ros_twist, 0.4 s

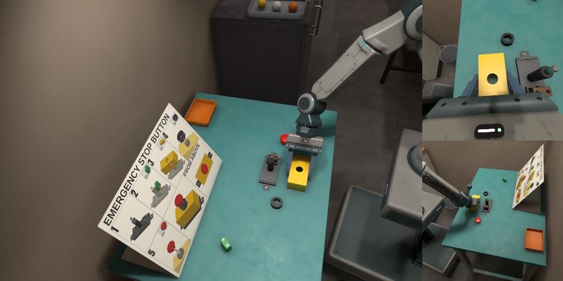R 444 233 34, -12 63 -77, 98 19 1, 58. Base. Camera 348 817 893, 38 -52 -77, -87 -48 -11

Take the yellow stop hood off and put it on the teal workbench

twist: {linear: {x: -0.001, y: 0.000, z: 0.000}, angular: {x: 0.00, y: 0.00, z: 0.00}}
gripper: {position: 0.076}
cmd_vel: {linear: {x: 0.000, y: 0.000}, angular: {z: 0.000}}
